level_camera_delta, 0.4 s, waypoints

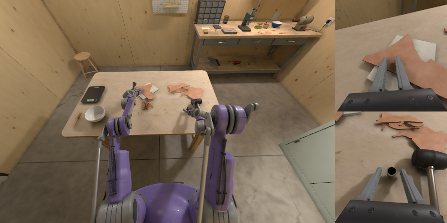R 172 787 596, -21 66 72, 96 0 28, 51. L -264 782 840, 22 51 83, 97 0 -26, 20. Camera 813, 0 81 59, 100 0 0

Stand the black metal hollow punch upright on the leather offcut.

R500500502499500500449 L500504501499500500500
